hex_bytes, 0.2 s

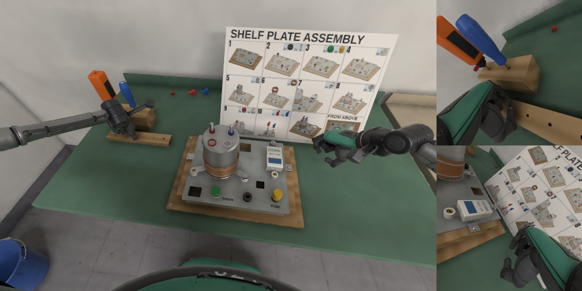R 324 483 331, 0 100 0, -40 0 91, 10, tips 18 29 107, 17 65 108, 6 44 74, -10 40 66, -22 39 59. L -336 534 475, 0 100 1, 60 1 -80, 4, tips 18 -33 107, 18 -59 108, 6 -43 69, -10 -40 62, -21 -39 56. Base. Head 8 48. Camera 557, -1 78 62, 100 1 0

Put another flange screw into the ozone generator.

800800800800800800E3F8008008008008008008008008008008008008008008007FF7FC7F4800800800FFF8008008008008008008018007E9800800800800800800800800800800800
